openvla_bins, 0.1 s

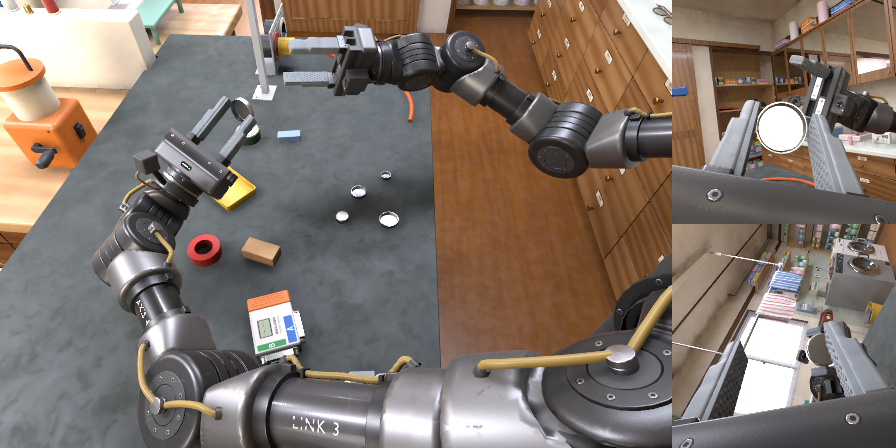R -66 -251 682, -96 10 -27, -22 35 91, 62. L -152 -166 662, 60 -80 6, 80 59 -12, 39. Camera 616, -3 -64 -77

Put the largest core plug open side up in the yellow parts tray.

128 128 128 128 128 128 143 124 130 133 115 122 128 1
